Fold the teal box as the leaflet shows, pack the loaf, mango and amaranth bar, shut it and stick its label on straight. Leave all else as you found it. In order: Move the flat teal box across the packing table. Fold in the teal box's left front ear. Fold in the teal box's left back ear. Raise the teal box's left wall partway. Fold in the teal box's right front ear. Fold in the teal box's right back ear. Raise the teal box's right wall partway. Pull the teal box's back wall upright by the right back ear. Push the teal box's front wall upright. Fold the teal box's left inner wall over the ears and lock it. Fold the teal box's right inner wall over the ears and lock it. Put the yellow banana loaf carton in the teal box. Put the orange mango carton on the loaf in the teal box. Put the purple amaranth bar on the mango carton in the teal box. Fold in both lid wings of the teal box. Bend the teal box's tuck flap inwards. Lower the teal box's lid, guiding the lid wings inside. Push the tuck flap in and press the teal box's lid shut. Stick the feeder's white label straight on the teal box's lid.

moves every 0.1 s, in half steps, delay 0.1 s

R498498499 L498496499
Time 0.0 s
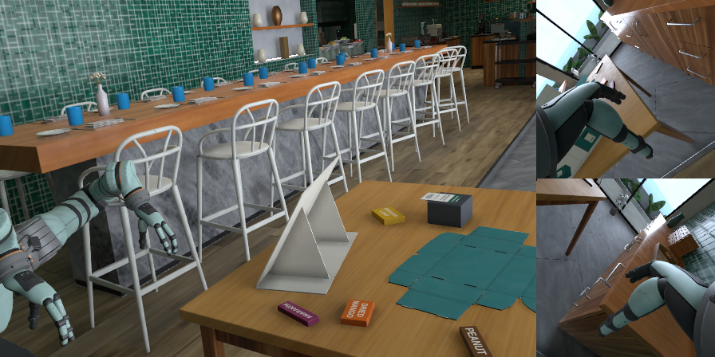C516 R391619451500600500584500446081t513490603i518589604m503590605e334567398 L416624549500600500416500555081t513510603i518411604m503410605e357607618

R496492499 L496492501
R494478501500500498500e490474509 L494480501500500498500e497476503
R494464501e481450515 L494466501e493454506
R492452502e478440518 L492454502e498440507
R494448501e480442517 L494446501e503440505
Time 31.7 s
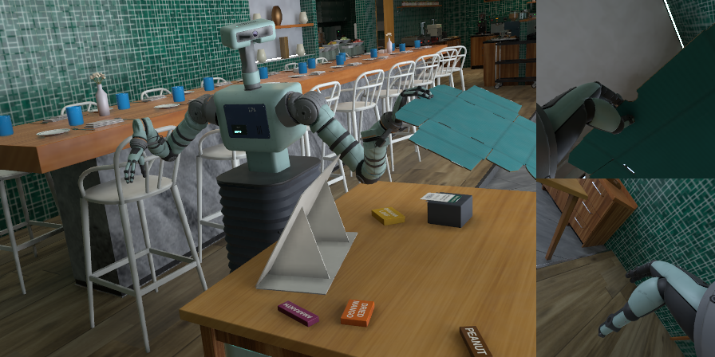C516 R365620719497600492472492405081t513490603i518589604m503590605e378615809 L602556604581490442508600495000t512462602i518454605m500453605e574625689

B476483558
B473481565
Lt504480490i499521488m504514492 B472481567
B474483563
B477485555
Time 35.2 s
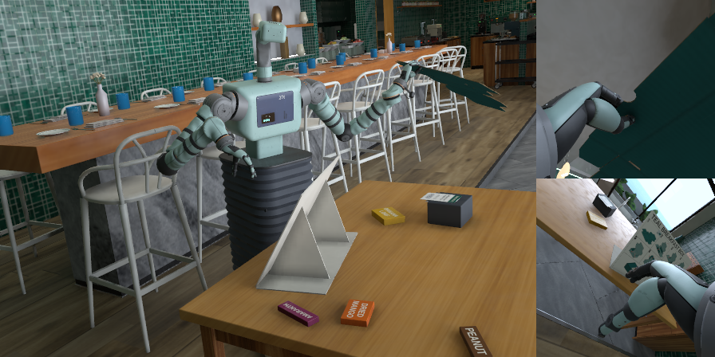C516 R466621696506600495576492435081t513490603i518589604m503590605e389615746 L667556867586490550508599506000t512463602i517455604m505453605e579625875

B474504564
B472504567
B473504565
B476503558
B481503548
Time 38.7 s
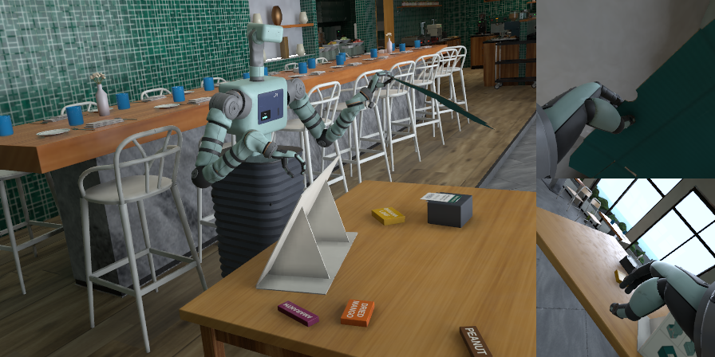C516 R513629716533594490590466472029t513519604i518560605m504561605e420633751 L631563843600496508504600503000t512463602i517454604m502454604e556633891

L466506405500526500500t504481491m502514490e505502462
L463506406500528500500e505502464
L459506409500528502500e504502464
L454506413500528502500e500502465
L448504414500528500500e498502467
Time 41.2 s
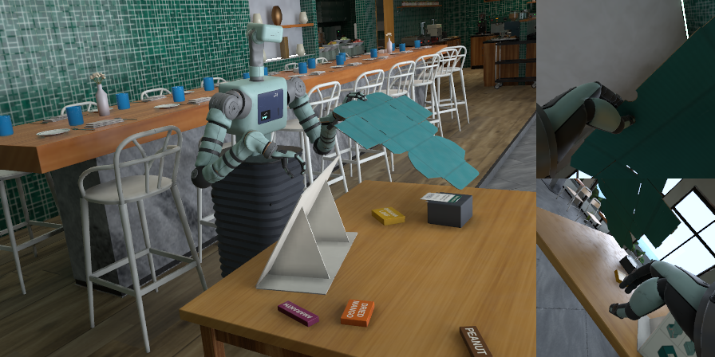C516 R512629716533594490590466472030t513518605i518560606m504561605e420633751 L586579773578502437499600501000t513463602i517454604m504454604e551637865

L483580525509496510500e460518545
L479578522514498517500e454516538
L474574521518500524500e449514535
L472574519521500528500e448514531
L472574519522498530500e449510527
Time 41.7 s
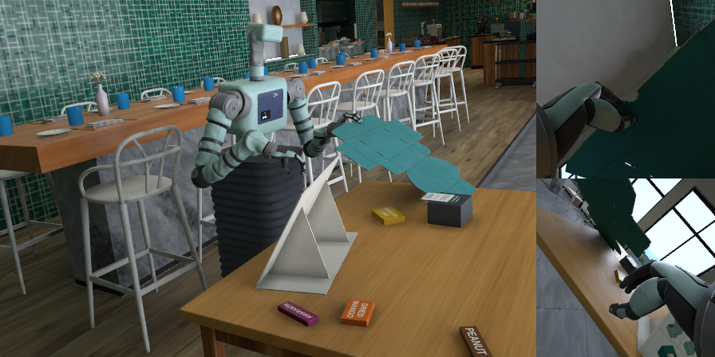C516 R512629716533594490590466472030t513518605i518560606m504561605e420633751 L581601779577522440483598514000t513464603i517455604m504454604e539642877

L472576519522500530500e467504527
L472574519522500530500e482500527
L474576519524500531500t503479490m500512492e477502522
L479556515518500524500e475502514
L490524509t504477488m500510493
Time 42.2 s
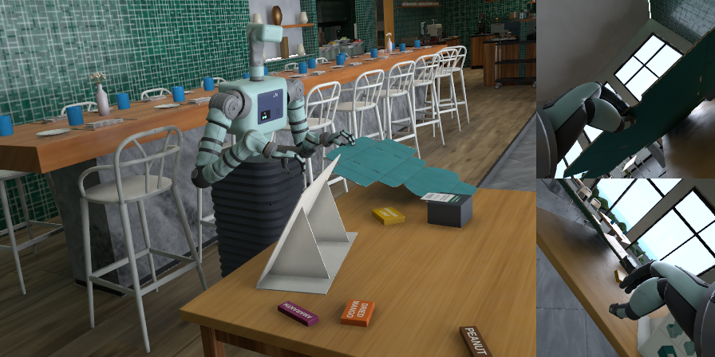C516 R512629716533594490590466472030t513518605i518560606m504561605e420633751 L573624783566554448457584533000t513466604i517456604m504456602e529643884

L497504503
L500498502500500502500
L500496502
hold
Lt503475488m499509495
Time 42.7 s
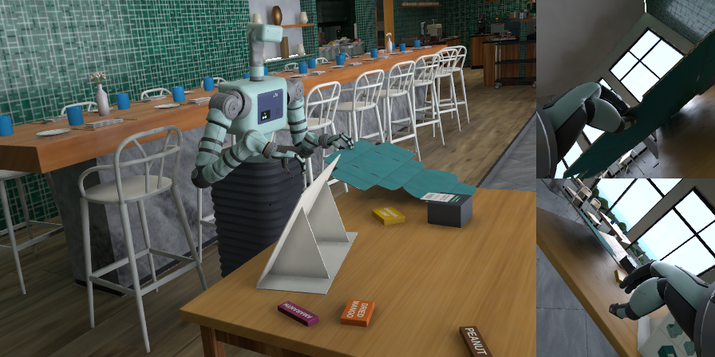C516 R512629716533594490590466472030t513518605i518560606m504561605e420633751 L573626784564557449454582534000t513467604i517457603m505456602e528644885

hold
hold
L501498504i500518490m503507496
hold
hold
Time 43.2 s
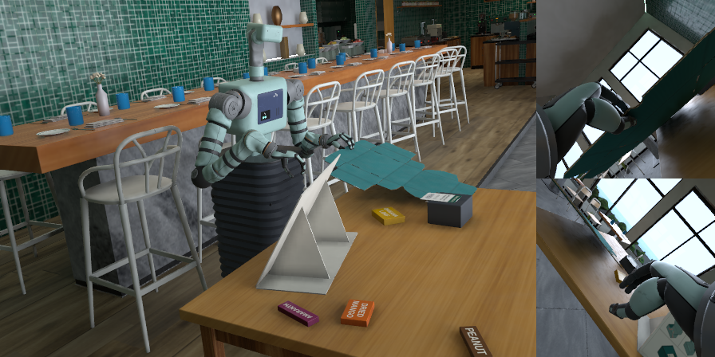C516 R512629716533594490590466472030t513518605i518560606m504561605e420633751 L573626784564557449454582534000t513467604i517457604m503456602e528644885

hold
L494516499509500512500t502481492i500515492m500507497
L487536499518500522500t502484494i500512494m500505498e495502489
L484542500521500526500t501487495i500510495m500504498e507500488
L485542499521500528500t501488496i500509496m500503499e511500487
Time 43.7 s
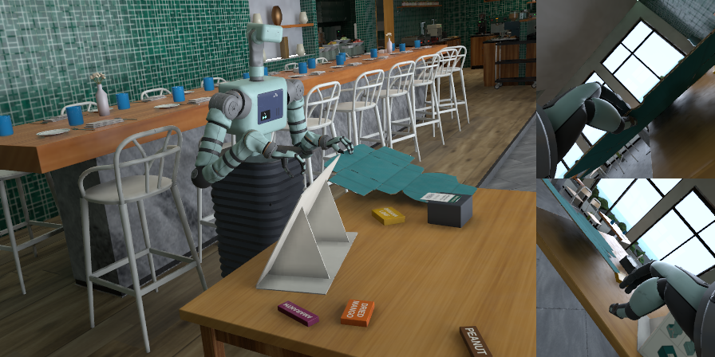C516 R512629716533594490590466472030t513518605i518560606m504561605e420633751 L571632784558568454446574541000t513467604i518457604m504456602e527644884

L487540499519500528500t501489496i499507497m500502499e512500483
L487538497519500528500t501490496i499506497e513500478
L489534497522500530500i499506497m500502499e512500474
L491528496522500530500t500490497m500502500e511498469
L495524495522500530500t500490497i500506498m500502500e512498466
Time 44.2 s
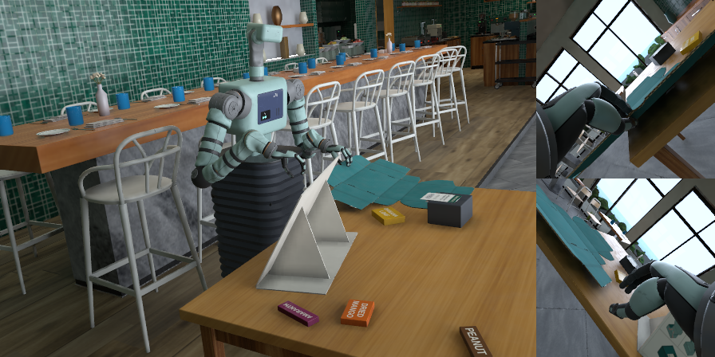C516 R512629716533594490590466472030t513518605i518560606m504561605e420633751 L567644783538587469430549552001t514469604i517455604m504454603e530644879

L497520495522500530500t500491497e513498462
L499514494522500530500i500506498e510498458
L501510494521500528500e509496454
L499510494521500528500m500502499e509494452
L499510494522500530500e509492452
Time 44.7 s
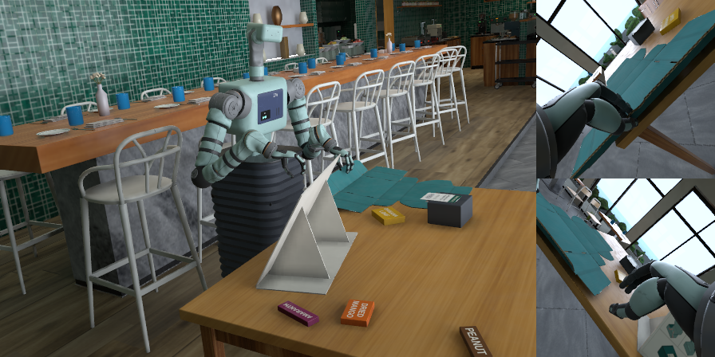C516 R512629716533594490590466472030t513518605i518560606m504561605e420633751 L566649781514598487421519558003t513469604i517454605m504454603e534643869

L501508494520500530500t499491497e510490450
L501508494519500528500m500502500e509490454
L500506498513500518500
L500500500
hold
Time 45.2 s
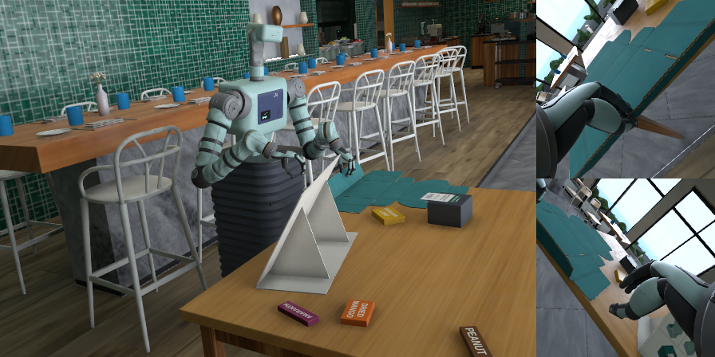C516 R512629716533594490590466472030t513518605i518560606m504561605e420633751 L566652780494600501420494559003t513469604i517454605m504454603e536641859

hold
R524502537499492496500
R548508571499486494500e534526529
R557510581499484494500e544528535
R557510581499482494500e541524533
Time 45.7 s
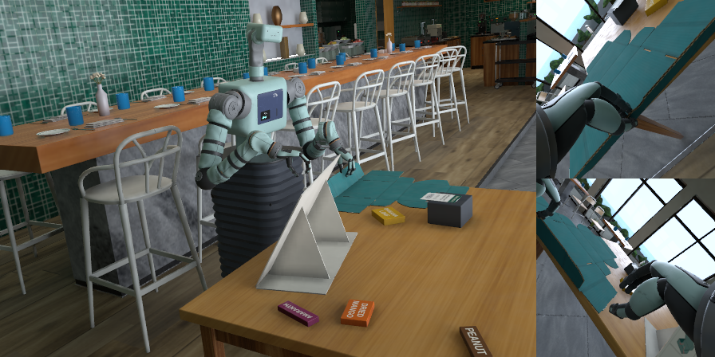C516 R519631726536593492590463479030t513518605i518560606m504561605e423636754 L565652780494600501420494559003t513469604i517454605m504454603e536641858

R557510581499482494500
R556510579501484494500
R554512575501484494500 Lm500501500
R550514568501484494500
R546518555499488494500e528512530
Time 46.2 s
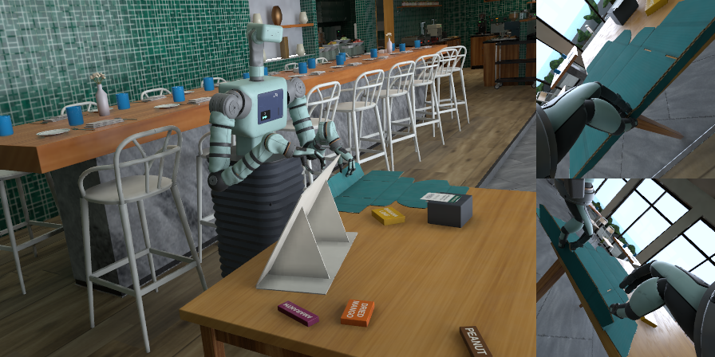C516 R535635747542591497591458493030t513518605i518560606m504561605e434641763 L566652780494600501420494559002t513469604i517454605m504454604e536640858

R541524541499490496500e524510529
R534530529499492496500e516506517
R529532516e510502508
R523536503e507500502
R519540493500498500500e504500499
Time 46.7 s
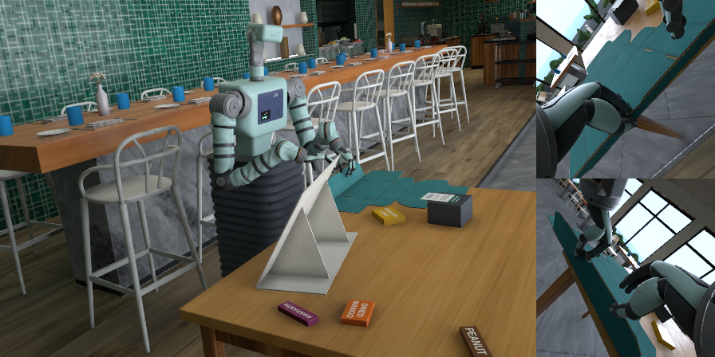C516 R545643755545589499589455499030t513518605i518560606m504561605e439643769 L566652780494600501420494559002t513469604i517454605m504454604e536641858

R517542492e503500497 L499500502t499491497m500500501
R517538492
R509520496
R502504500
hold
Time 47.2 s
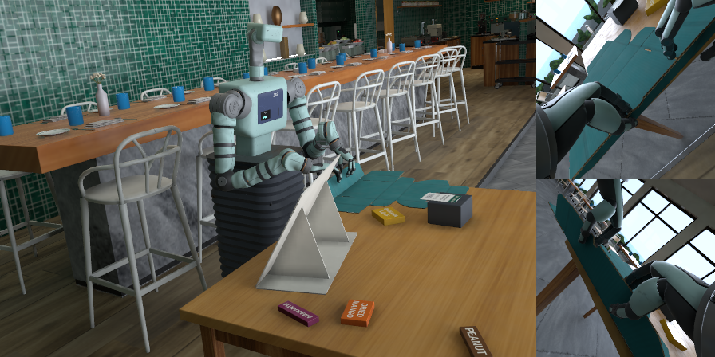C516 R549652753545590500590455500030t513518605i518560606m504561605e441643768 L566652780494600501420494559002t513468604i517454605m504453605e536640859

Rt500504500i500496500m500498501
Rt500506500i500494500m500493501
Ri500494500m500495500
Rt500505500i500494500m500494500
Rt500504500m500496500
Rt500504499i500496499m500497499
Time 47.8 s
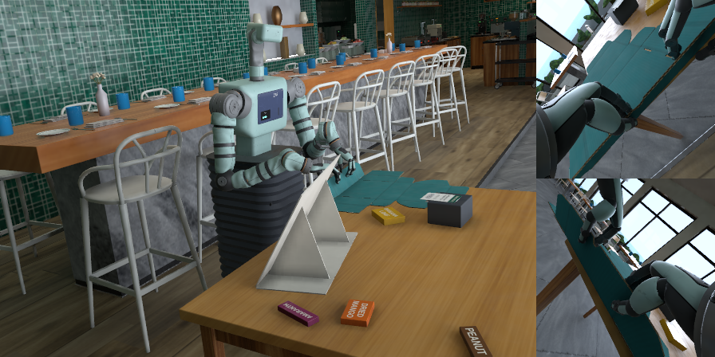C516 R549652753545590500590455500017t513524605i518553606m504554606e441643768 L566652780494600501420494559002t513468604i517454605m504453605e536640859

R499498502500502500500t500501500i500499500m500498500 L499498502500502502500
R492498508500506500500t500501500m500499500 L497498503500508502500e513498503
R485496514500512500500i500501500e486504526 L495498503500514502500e525498510
R481498515500516500500e481502531 L495498505500516502500e530496513
R483496514500514500500t500497500i500502499m500503500e484502535 L497498505502514501500
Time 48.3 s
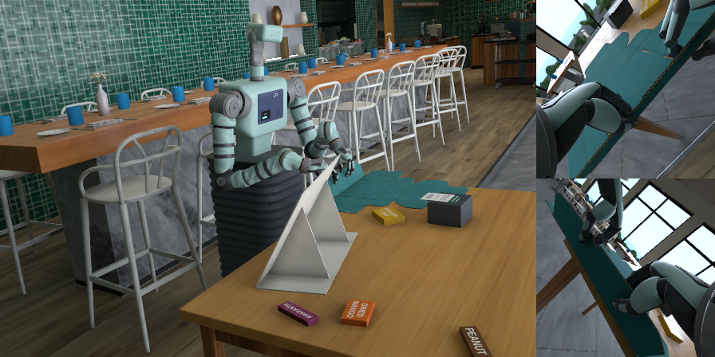C516 R547652755544590497589455494013t513527604i518552606m504552605e439644772 L565652780494600501424494565002t513468604i517454605m504453605e539640860

R488496509500508500500t500492500i500509499m500508500e491500523 L497498503502508501500e516496506
R495498503t500491500i500510499m500509500e496500507
Ri500507500m500506500 L500500500500502502500
Ri500502501
Rt500499500
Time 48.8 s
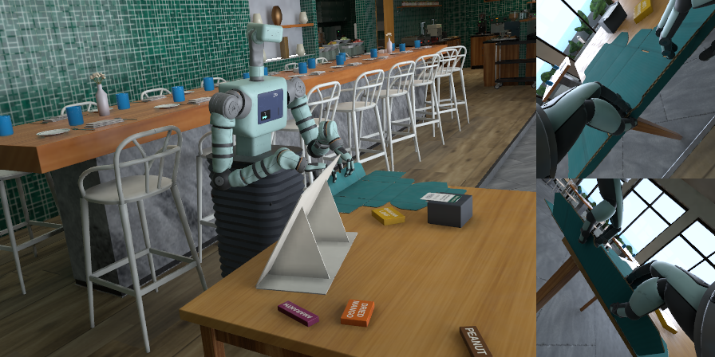C516 R545652756544590495589455490030t513518605i518562605m504560605e437644776 L565652781494600502428494569002t513468604i517454605m504454605e543639862

R499494502i500499500
R490472509i500499500e492498483
R481450515e484496467
R479444515e491496473
R484446512500496502500t500498500i500502500m500503500
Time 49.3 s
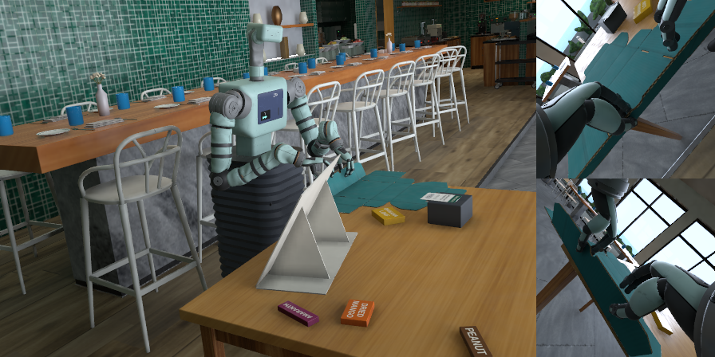C516 R542645758544589495589455490030t513518605i518561605m504561605e435643773 L565652781494600502428494569002t513468604i517454605m504454605e543640862

R497456505499492504500t500492500i500508500m500508500
R510468498496486509500t500487500i500513500m500513500
R526482487497480513500t500483500i500517500m500517500
R540492478496474516500t500484500i500515500m500515500
R547496472496470517500
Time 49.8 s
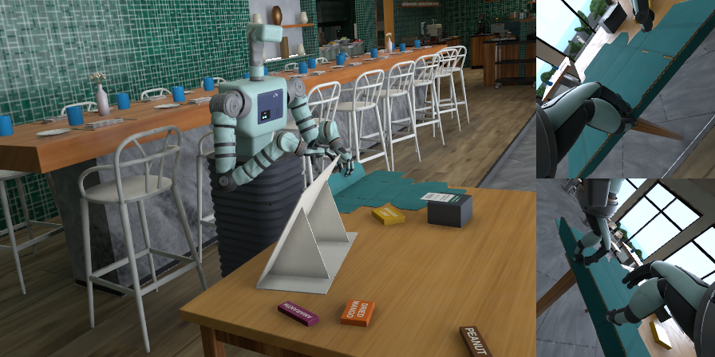C516 R545637757537593498593463502060t513504605i518576606m503576606e442642762 L565652781494600502428494569002t513468604i517454605m504454605e543639862

R550500467494470518500
R552502467494470518500e571460429
R552502469495470520500e573458439 L499498502
R552500471495470520500e575452444
R552500471496470517500e575448455
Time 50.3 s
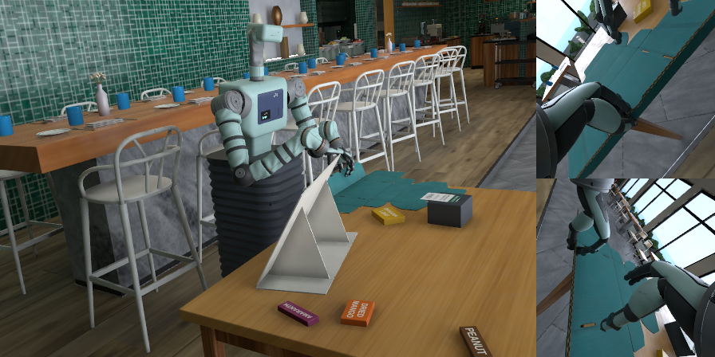C516 R559639748520598501593481531075t513495605i518583606m503583606e461632741 L565652781494600502428494569002t513468604i517454605m504454605e543640862

R552500471496468517500e576446465
R551502471494468518500e580444474
R552502471494470518500e583442486
R549502472494472518500
R529500485497484511500
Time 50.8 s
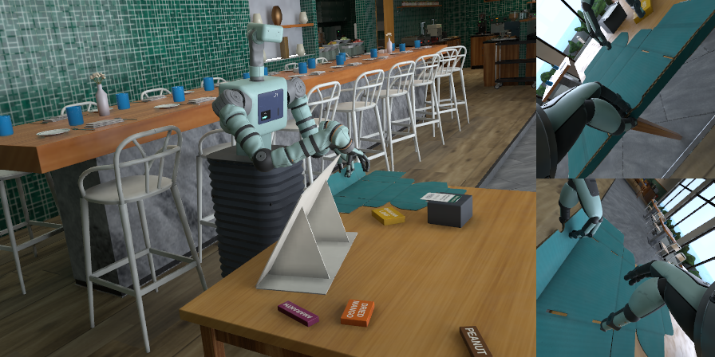C516 R573640740502600500581498558075t513495605i518583606m503583606e483617732 L565652781494600502428494569002t513468604i517454605m504454605e543640862

hold
hold
hold
hold
hold
R513520519498496500500
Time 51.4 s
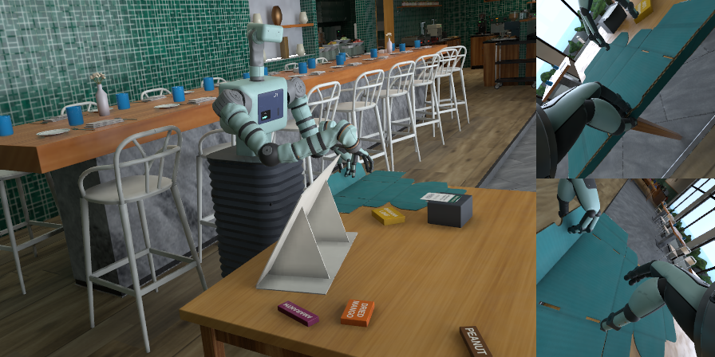C516 R575640738499600499579502562075t513495605i518583606m503583606e489612732 L565652781494600502428494569002t513468604i517454605m504453605e543640862

R528542538498492500500
R532556546
R529564544
R527564541500500498500
R521560534
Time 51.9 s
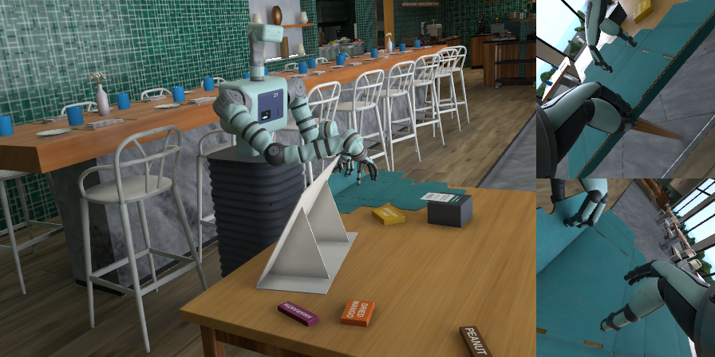C516 R582653747498600499577502564075t513495605i518583606m503583606e495614740 L565652781494600502428494569002t513468604i517454605m504453605e543640862

R512550522
R504538509
R499526502
Rm500505502
hold
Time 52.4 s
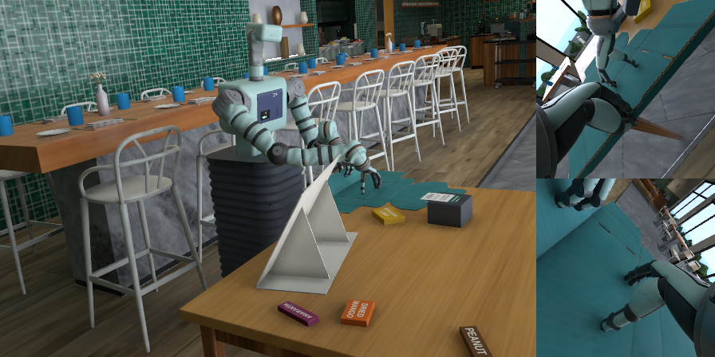C516 R585662752501600500577499564073t512495605i517583606m503580604e498616745 L564652781494600502428494569003t513468604i517453605m504453605e543639863

Rm500506502
Ri500501499m500507502
Rm500508502 Lt499493498i500505498
Rt500502500m500509502 Lt500498500i500502500
Ri500502500m500510502 Lt500501500i500499500m500499500
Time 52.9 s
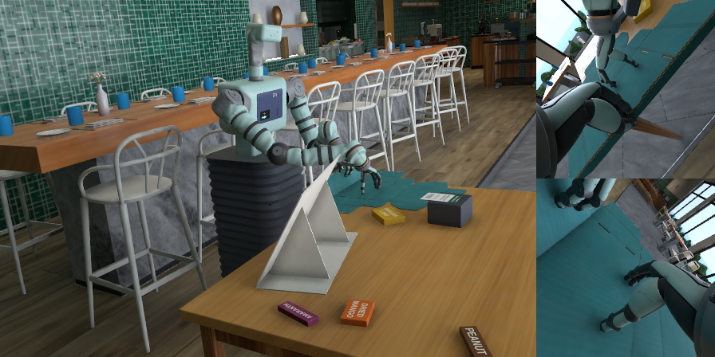C516 R586662752502600500577499564074t513494604i518583605m504579604e498616745 L564652781494600502428494569003t513468604i518453605m504453605e543639863

Ri500501500m500511502 Lt500501500i500499500m500498500
Rm500512502 Lt500501499i500498500m500497500
Ri500499500m500513502 Lt500501499i500497500m500497500
Lt500505500i500493500m500493500
Rt500502501m499514502 Lt500511500i500489500m500489500
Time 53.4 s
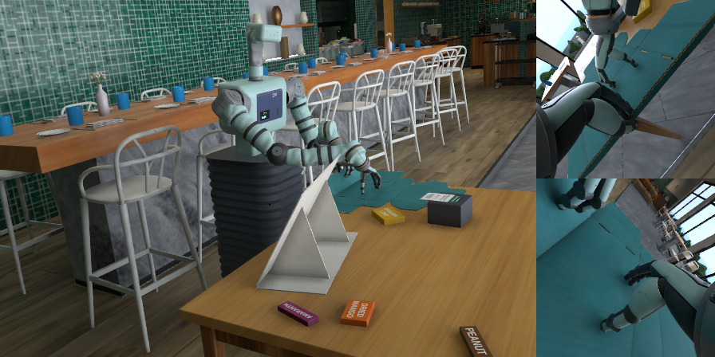C516 R585662752502600500577499564074t513495604i518583605m504580604e498616745 L564652781494600502428494569010t513473604i518450605m504450605e543640862

Lt500512500
Rm499515501 Lt499510500
R498524500m499516500 Lt499506500
hold
Rm499517500
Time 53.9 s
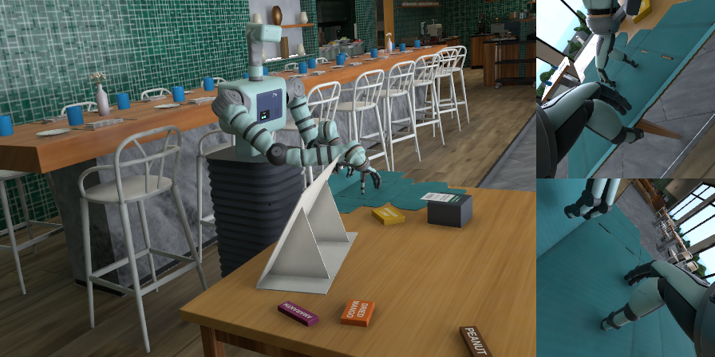C516 R585662752502600500577498564073t513496605i518583605m504580605e497616745 L564652781494600503428494569036t513488604i518440605m504439605e543639862

Lt500498500
Rm499517500 L506498501498500500500t500497500
Rt500500499m499518499 L512496507490508494500t500496500e531496534
Rt500499499 L518492516482518486500t500495500e551490564
Rm499518499 L524488521477520483500t499494500e550486578
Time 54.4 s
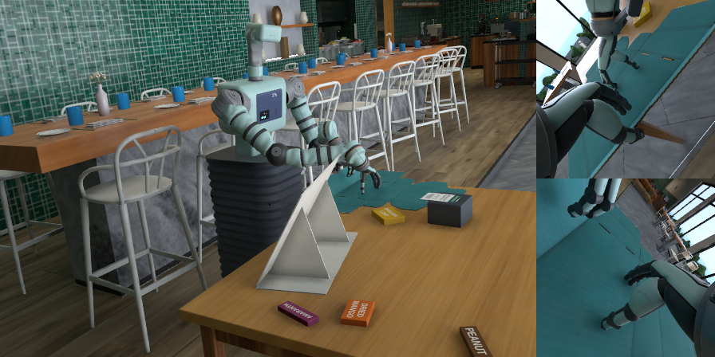C516 R585662751502600500577498564073t513497605i518583605m504581605e497616745 L565651782497600498430500572035t513487604i518440605m504439605e546639865

L524488523475520483500e542482580
Rt500498500m499515499 L522490523475522483500t498495499e536480580
Rm499512499 L524490521475522481500
Rm499508499 L524490521475522481500t498496499
Rm500503500 L523490519475522483500
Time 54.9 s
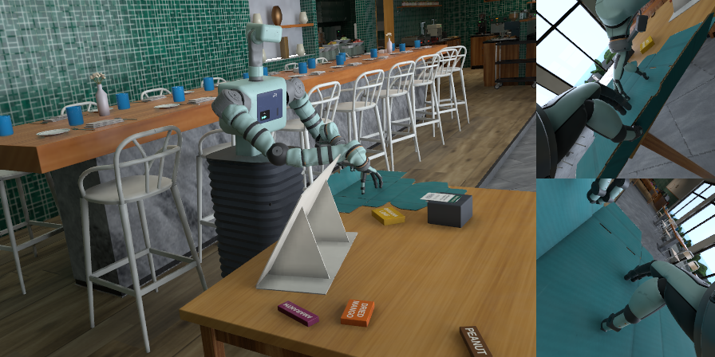C516 R586662752501600499577499564081t512495604i518583605m503595605e498616745 L571648787512596474448528581032t514484604i518440605m504439605e556635886

Rt500501500 L525490517477520483500t497496500
Rt501506501i500496501m501494501 L528488512480518484500t496495500
Rt501510502i500494502m501491502 L539492492489512490500
Rt501513502i500492502m501489502 L555498472
L560512460507496502500t495496499
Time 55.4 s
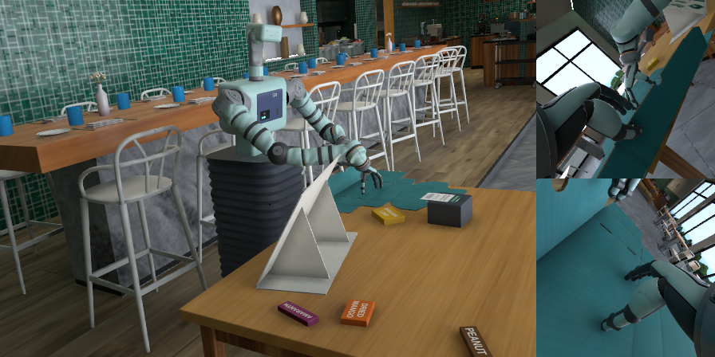C516 R586662752501600500577500564080t512496605i517583605m503595605e498616745 L578646788518589457465546581030t515482605i518440605m504439605e562627899

Rm501491501 L560528460514486505500
L553544466512478505500t495498499
L541546475507478502500t495499499
L509514496502496500500e498502492
L486486512495514497500t494498500e515482529
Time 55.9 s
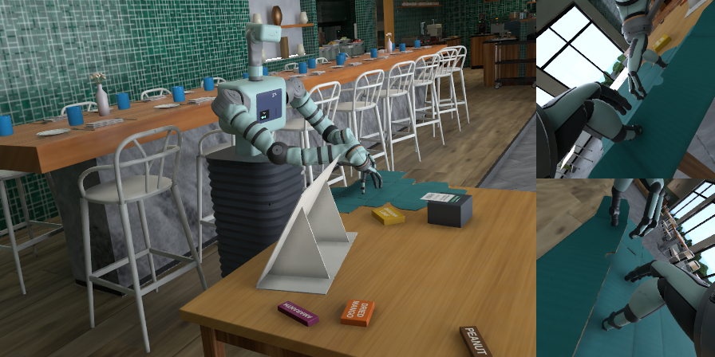C516 R585662752501600499577500564077t511498605i516583606m503591604e498615745 L589651781519592467452538579030t514482604i518440605m504439605e565629887

L469472524488520495500
L455470536486518493500
L454482548488512495500t498501500
L467496558491506496500
L496506569491504496500t500502501
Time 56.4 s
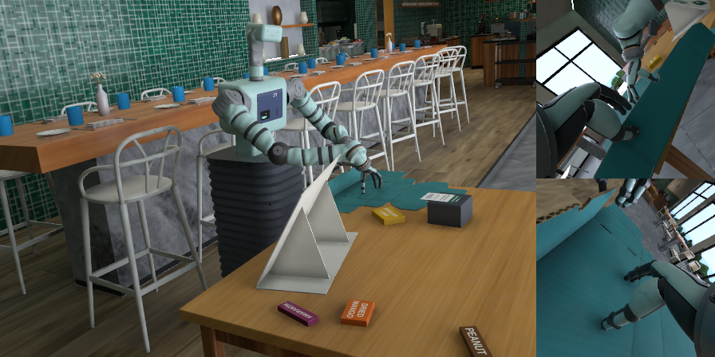C516 R586662752501600500576499565077t512497605i517582606m504591604e498615745 L580646790519588457465547581029t509481604i518440605m504439605e564626899

L527512578493502498500t503502501
L541512568495506497500
L544508547495514497500t503500500
L540502513498524500500
L535494483500532500500
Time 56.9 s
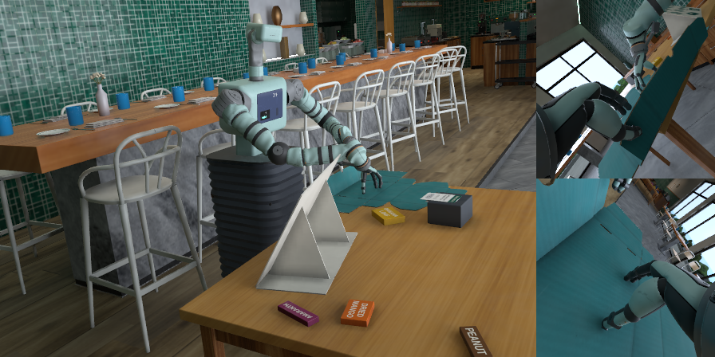C516 R586662752501600500576500564076t512497605i517582606m504590604e498615745 L587649806517585450473553580031t512483605i518440605m504439605e562615918

L529490468500534500500
L524490463500536502500t500499500
L516492463500538502500
L512492464500538502500
L505492464502536500500t500497499e552434425
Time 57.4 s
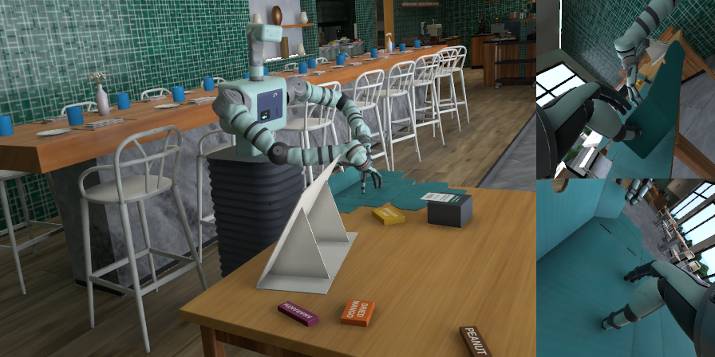C516 R586662752501600500576500565076t512497605i517581606m504590605e498615745 L592647798500584446501554584032t513484605i518440605m504439605e585593908

L499494463502536500500t500496499
L493494463500536502500
L488494460500534502500
L479496456502528500500
L466500455502522500500t499497500
